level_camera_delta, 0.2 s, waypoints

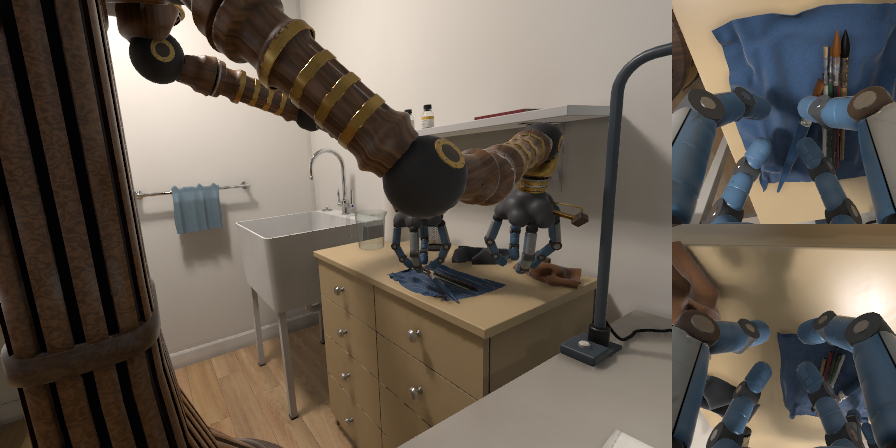R 423 265 789, -2 97 23, -96 -8 26, 44, tips 0 -32 179, 31 0 178, 0 32 178, -32 0 179. L 215 288 892, 5 100 2, 42 -4 91, 44, tips 0 32 179, 31 0 179, 0 -32 179, -32 0 179. Base. Camera 494, -1 18 98, 100 7 0

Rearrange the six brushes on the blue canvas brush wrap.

R502499501500500500499t500500500i500500500m500500500r500500500 L513497482498513502501t500500500i500500500m500500500r500500500 B500500500
